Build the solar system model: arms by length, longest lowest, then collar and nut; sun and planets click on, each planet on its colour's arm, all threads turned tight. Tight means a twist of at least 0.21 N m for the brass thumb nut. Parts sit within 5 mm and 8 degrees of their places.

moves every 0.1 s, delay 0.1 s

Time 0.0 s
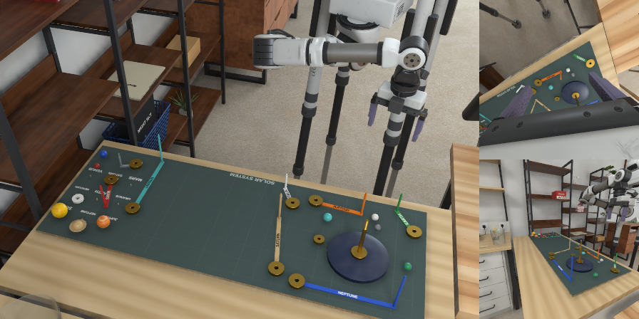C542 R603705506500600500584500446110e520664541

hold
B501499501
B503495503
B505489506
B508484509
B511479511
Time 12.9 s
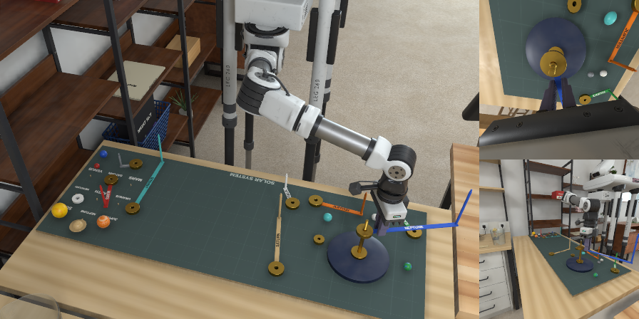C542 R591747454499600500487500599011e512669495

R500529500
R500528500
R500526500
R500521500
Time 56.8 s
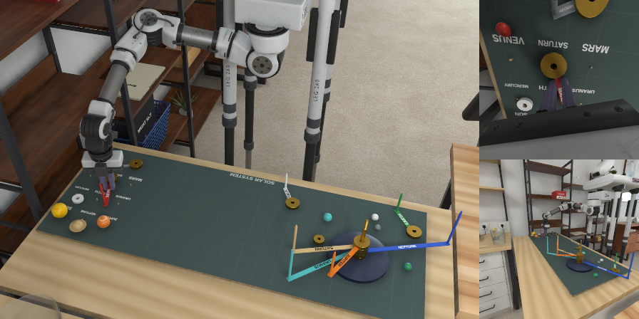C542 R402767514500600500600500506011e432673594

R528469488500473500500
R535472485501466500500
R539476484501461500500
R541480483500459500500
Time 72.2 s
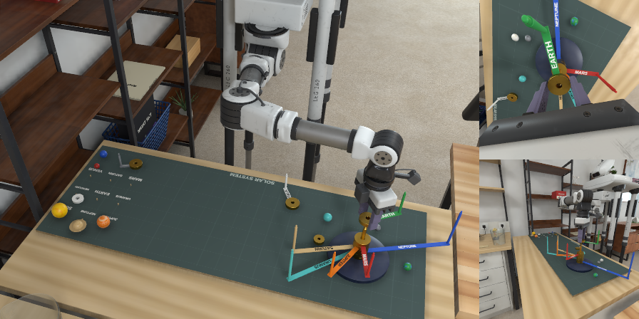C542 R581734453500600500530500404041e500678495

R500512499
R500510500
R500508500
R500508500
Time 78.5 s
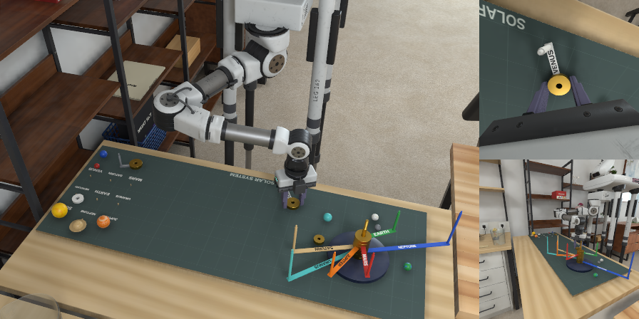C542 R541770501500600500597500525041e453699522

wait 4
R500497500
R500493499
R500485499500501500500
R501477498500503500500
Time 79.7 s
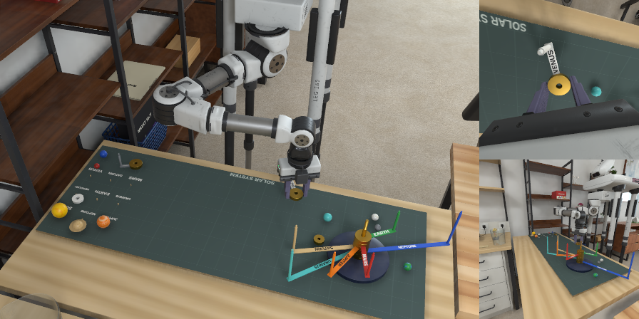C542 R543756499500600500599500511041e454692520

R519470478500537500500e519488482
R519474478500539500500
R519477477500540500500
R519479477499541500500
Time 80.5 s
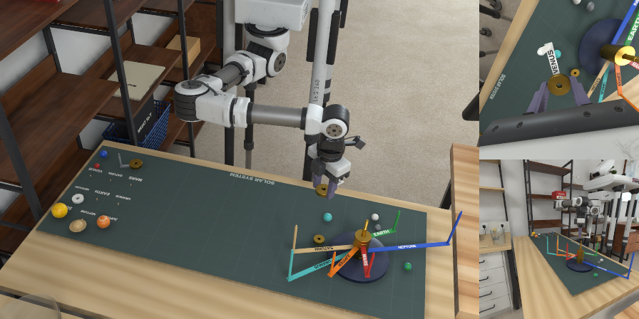C542 R559736480499600500553500415041e472680506

R519487477499542499500
R520488476499542499500e522493490
R520490476500542500500
R520491476500542500500
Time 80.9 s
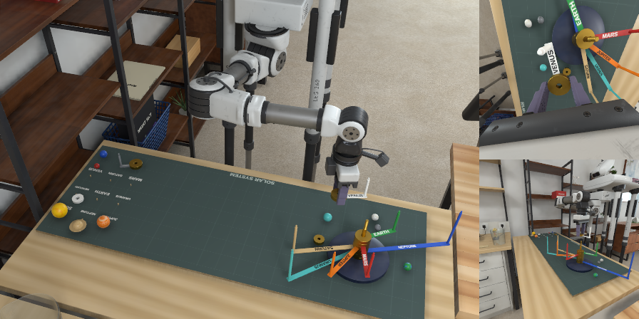C542 R567730470500600500495500400041e481675502

R520492476499542500500
R520493476499541500500
R518496478500538500500
R516498481500534500500
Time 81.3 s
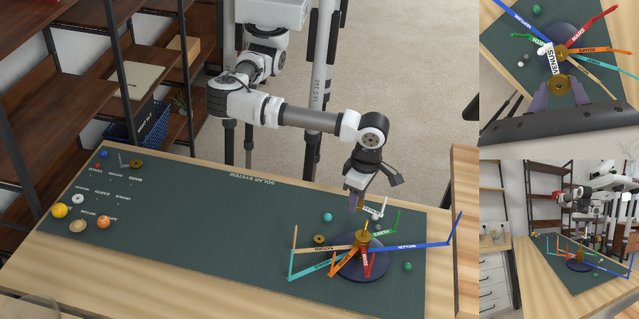C542 R575727460499600500439500421041e493672498

R512501485499526500500
R509502489499519500500
R505503494499511500500
R502504497500505500500
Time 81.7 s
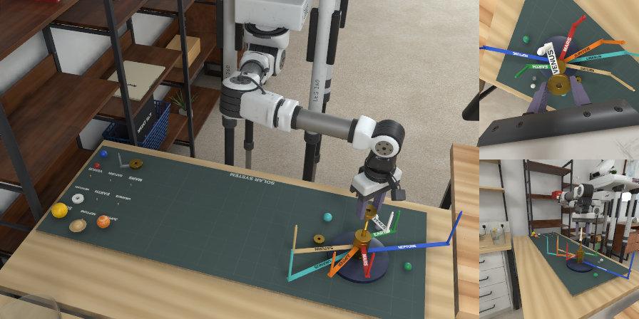C542 R581727454499600500413499451041e500671496

R501503499500502500500
hold
R500499500
hold
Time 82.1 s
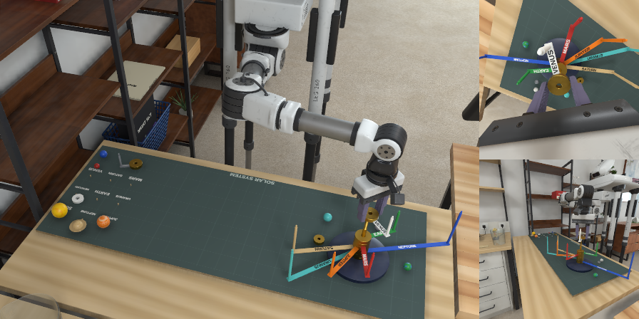C542 R582728453499600500411499455041e501671496

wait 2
R499501501
R499504501501500499500
R499507501
R499508501
R500508501
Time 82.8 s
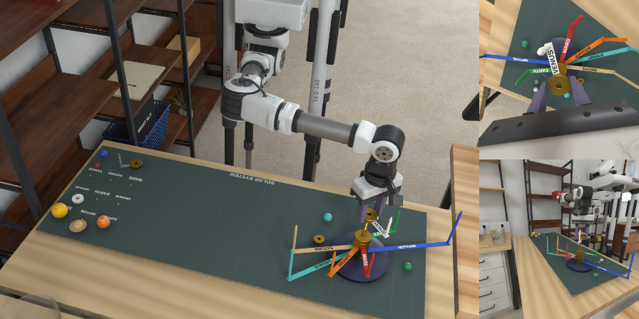C542 R581730453500600501411500455041e501672496

R500509500
R500510500
R500512500
R500512500
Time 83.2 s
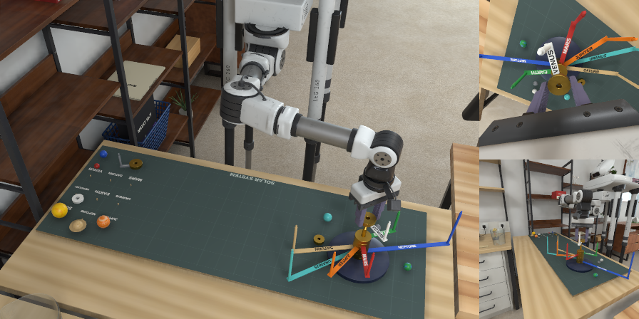C542 R581734453500600501411500455041e500674495

R500512500
R500511500
R500509500
R500507500
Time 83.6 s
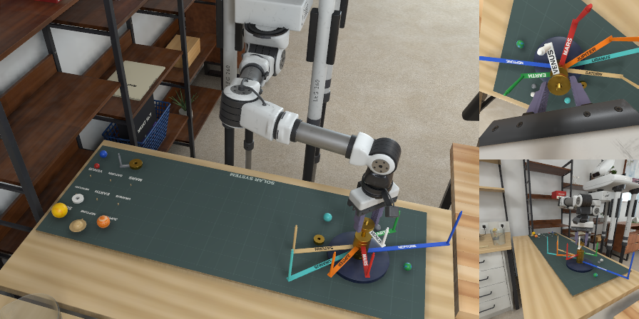C542 R581739453500600501411500455041e500676495

R500508500
R500514500
R500519500
R500515500
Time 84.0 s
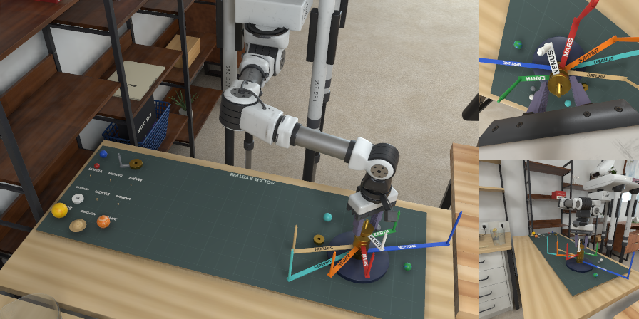C542 R581743453500600500411500455041e500678495

R500507500500500500513
hold
hold
hold
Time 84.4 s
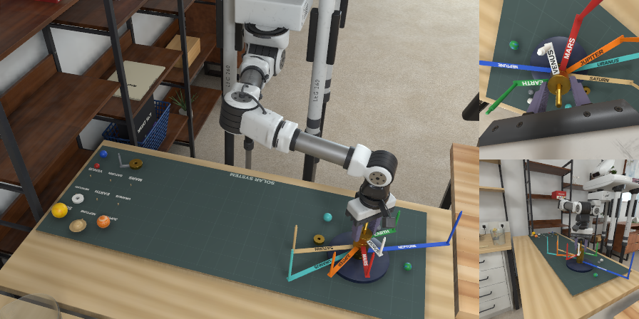C542 R581747453500600501411500455042e500681494

hold
hold
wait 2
R500498500
R500493500
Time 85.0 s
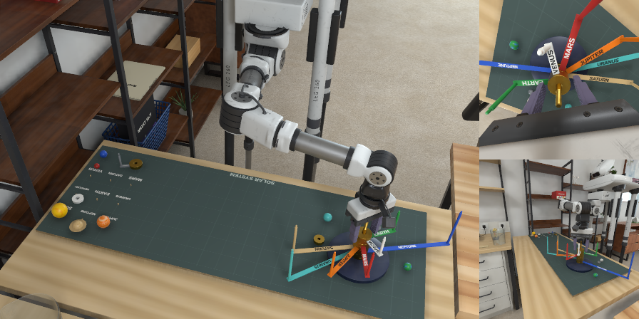C542 R581747453500600501411500455054e500680494

R500485500
R499476501
R496464502500499500500
R491456505500498500500
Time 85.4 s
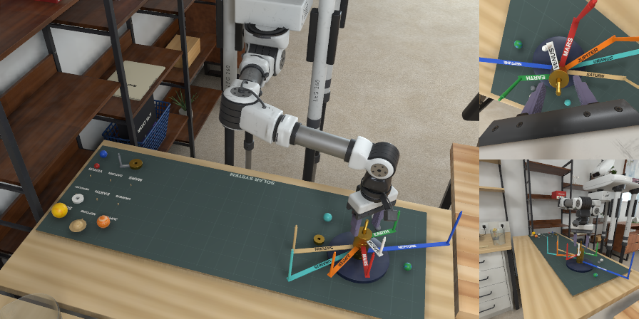C542 R581740453500600501411500455054e500678495

R476458514500495500500
R461466522500491500500
R448477528500489500500e447491523
R442487532500487500500
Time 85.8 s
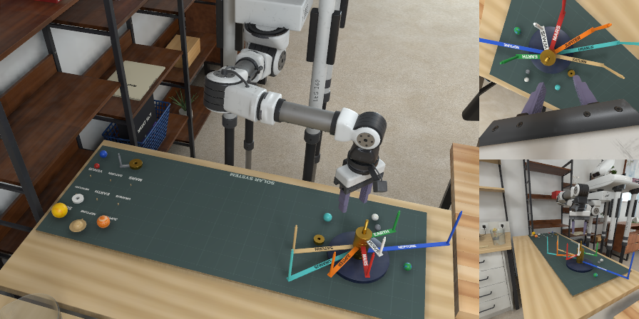C542 R569724460500600500415500447054e490669500

R439497534500487500500
R438503535501487501500
R438507535501487501500
R439509534501487500500
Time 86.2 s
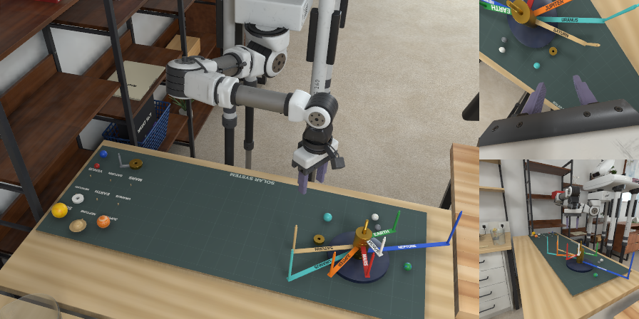C542 R544722474500600500426500432054e466668513

R439511534501487500500
R440513534501486500500
R440515534501486500500
R440516533500487500500
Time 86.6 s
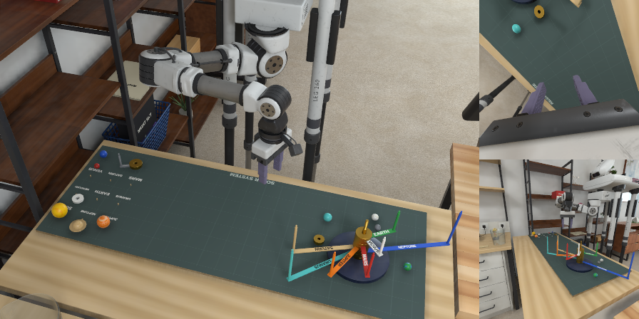C542 R519727487501600500441500419054e445673535

R440517533500487501500e470524567
R440517533500487501500
R441518533501488500500
R441519533501488500500
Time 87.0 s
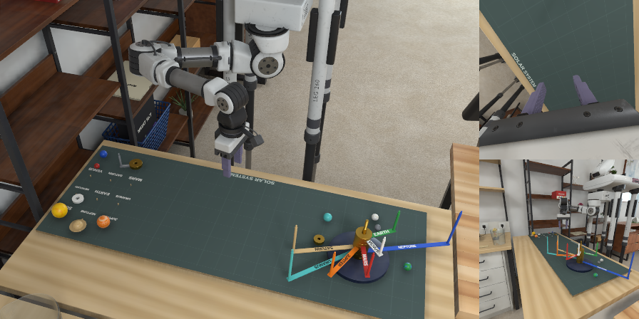C542 R494734501500600499457500410054e432683563

R442520533501487501500
R442520533500487501500
R442520533500487501500
R442520532500487500500
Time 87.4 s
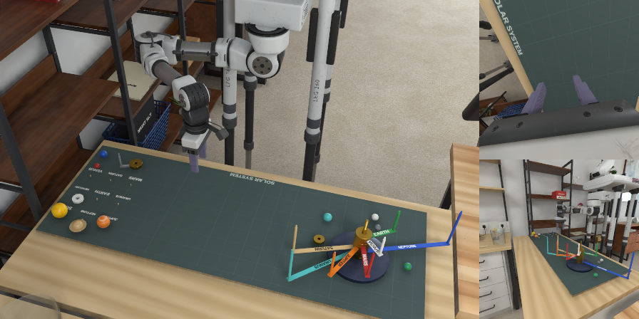C542 R469742514500600500474500403054e430692593

R442521532501487500500
R442522532500487501500
R442522532500487501500
R443522532500488501500
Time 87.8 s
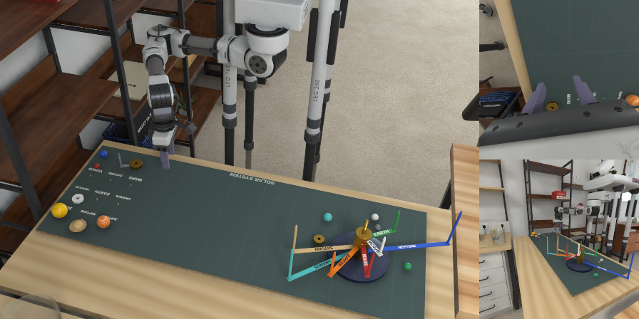C542 R445751527500600499493499400054e436697616

R447521529500489501500e514509525
R454519526500490501500
R465515520501492501500
R475510514501494500500
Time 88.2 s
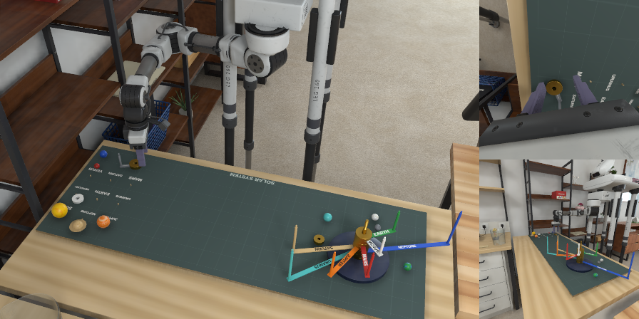C542 R424759539500600500508500400054e442701628

R485506507500496500500
R491504504
hold
hold
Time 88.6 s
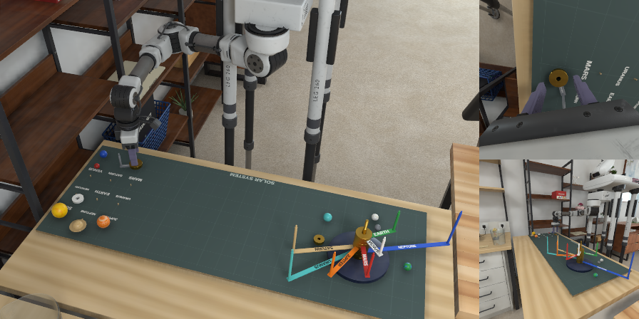C542 R418762542500600500512500401054e443701630

hold
hold
R500504500
R500508501500499500500
R500512501
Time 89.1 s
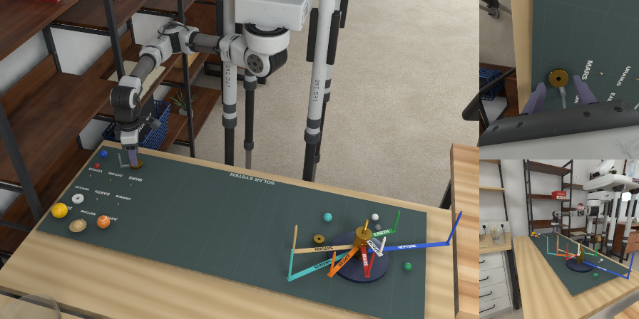C542 R418763542500600500513500401054e443701629

R500513500
R500513500
R500511500
R500508500
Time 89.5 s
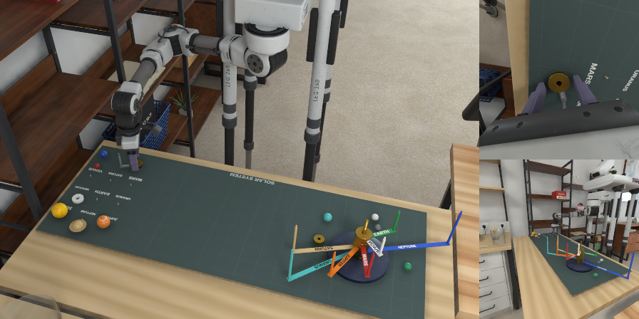C542 R418768542500600500513500401054e444704629

R500504500
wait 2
R500500500500500500460
R500500500500500500460
R500500500500500500460
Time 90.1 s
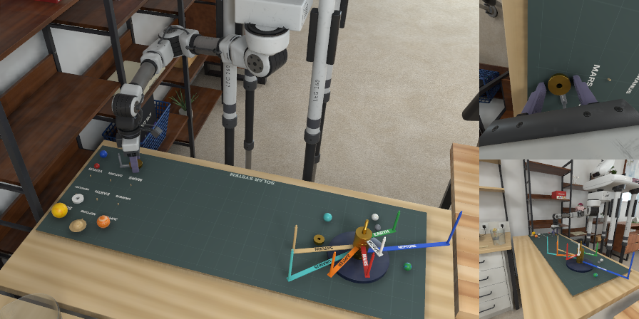C542 R418770542500600500513500401054e444705629

R500500500500500500460
R500500500500500500460
R500500500500500500490
R500500500500500500490
R500500500500500500490
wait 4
R500497500
R500493499
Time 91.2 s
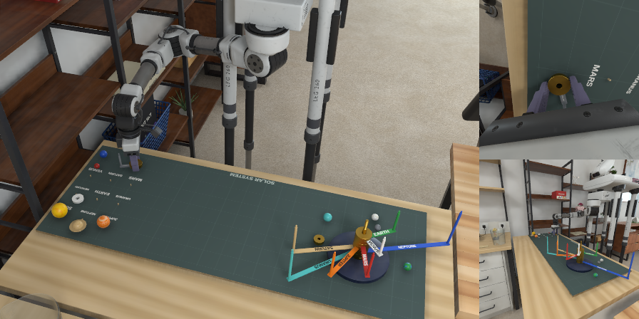C542 R418770542500600500513500401041e444705629

R503486498e499496499
R509480495500498500500e498494498
R522476488500496500500e496491496
R535474480500494500500e492489488
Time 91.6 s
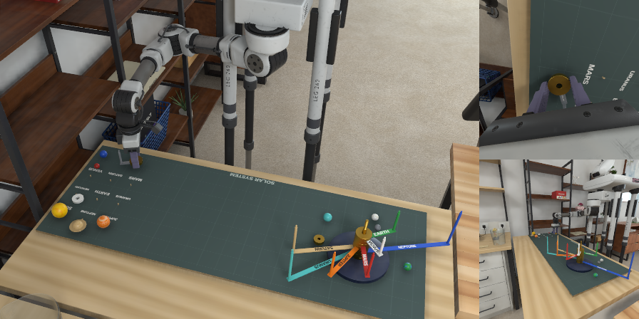C542 R419765541500600500514500401041e443703629

R547475474501491500500e488489481
R554477470500490500500e486490474
R558479468500489500500e484492468
R559480467500489500500
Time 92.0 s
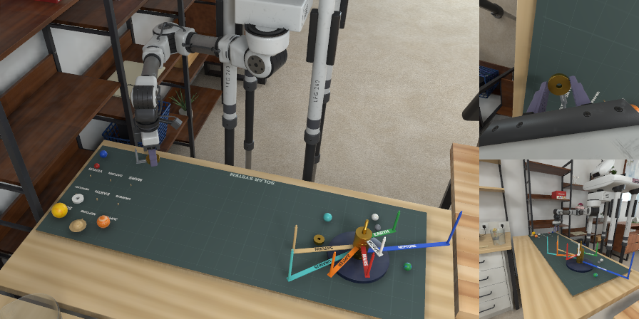C542 R437754531499600500525500403041e439698622

R559482467500489499500
R559483466500489499500
R559484466500489499500
R559485466500489500500e489492435
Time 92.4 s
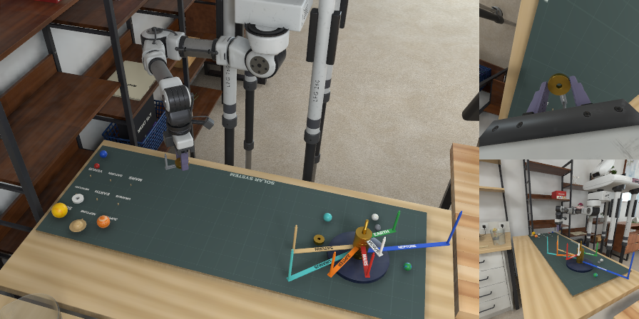C542 R462747518499600500540501409041e432694603

R559486467500490500500
R560486467499490499500
R560486466499489499500
R560487466500489499500
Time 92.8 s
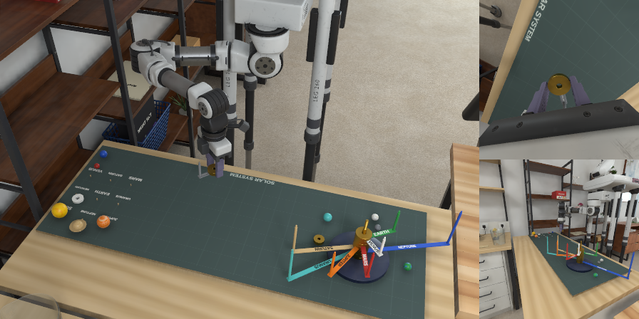C542 R490740503499600500556500417041e431688566

R559488466500489500500e522490425
R560488467500489500500e528493428
R560488466499489500500
R560488466499489499500
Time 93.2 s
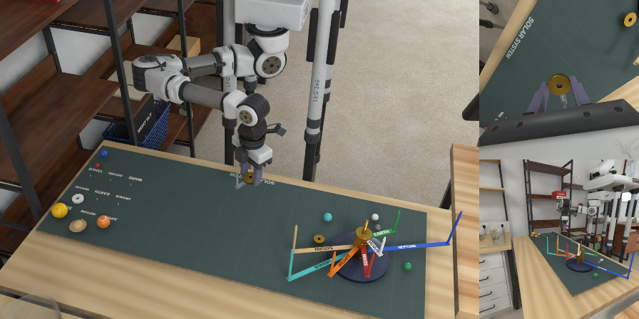C542 R516735489499600501568501427041e443684536

R560489466500489499500
R560490466500489500500
R560491466499489500500
R560491466499489499500
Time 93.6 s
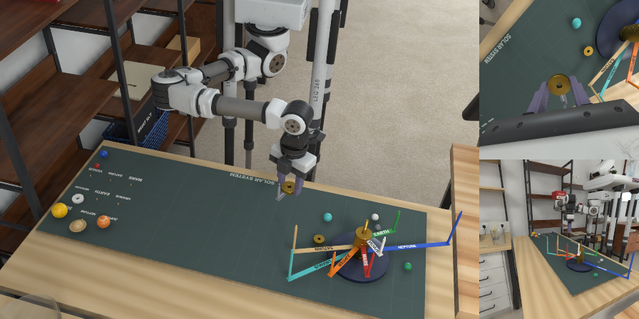C542 R538731477499600501578501437041e457681518

R560491466499489499500
R559493466499489500500
R554495468499489500500
R547497472500491500500
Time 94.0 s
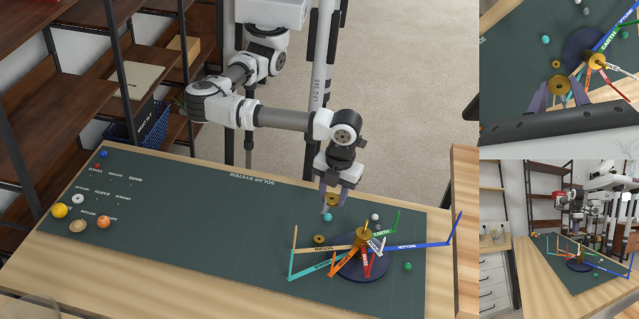C542 R563728463499600500587501450041e481678501

R536499478500493500500
R525501484499495500500
R513502490
R506503494499499499500
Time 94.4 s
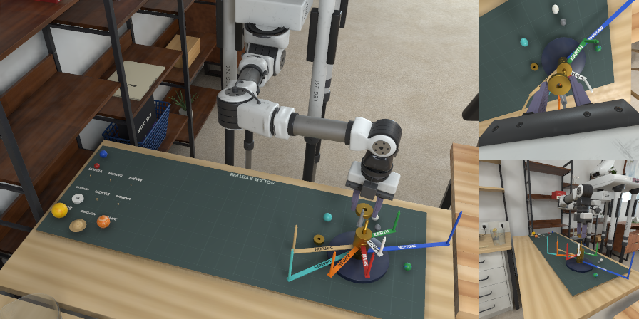C542 R580727455498600500592502460041e499678495

hold
hold
R500500500
hold
R500501500
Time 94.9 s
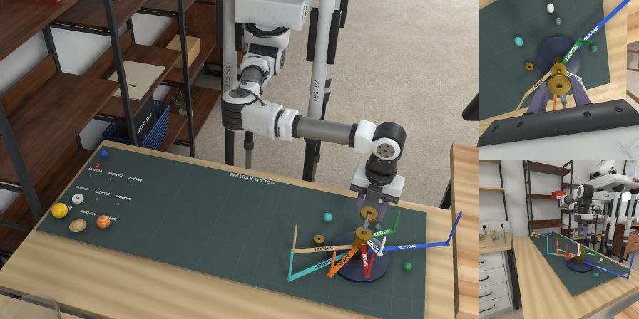C542 R581728453499600499592500461041e501678495

R500506501
R500511502
R500511502
R500509500
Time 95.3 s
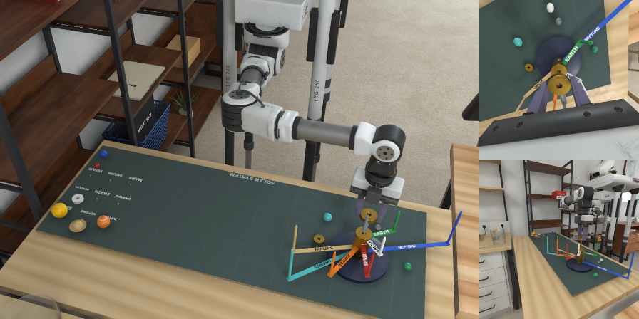C542 R581731453499600499592500461041e501679494

R500510500
R500512500
R500513500
R500512500
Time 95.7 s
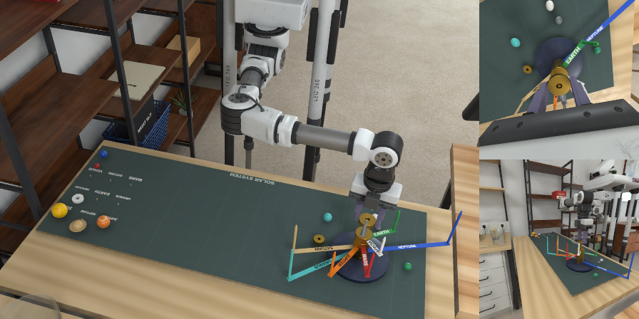C542 R581735454499600499592500461041e500682494

R500510500
R500508500
R500508500
R500508500
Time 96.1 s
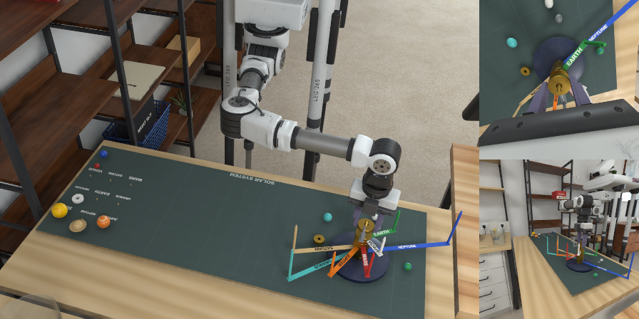C542 R581740454499600499592501461041e500684494

R500509501
R500509501
R500507501501500500500
R500505501501500500513
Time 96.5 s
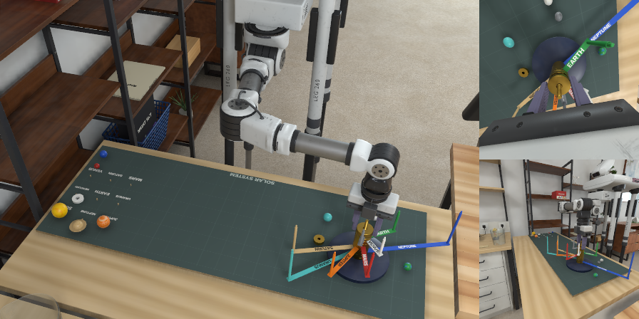C542 R581743453499600499592500461041e500686494

hold
hold
hold
hold
